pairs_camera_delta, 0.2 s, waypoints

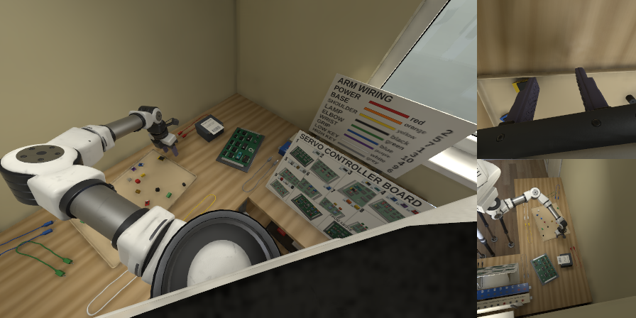R -331 -36 780, 0 58 82, 92 32 -23, 50. Base. Head -15 55. Camera 689, 0 -57 -82

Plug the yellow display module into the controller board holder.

position x=-53 y=+1 z=+0 rotation rx=+0.0 ry=-0.3 rz=-0.4
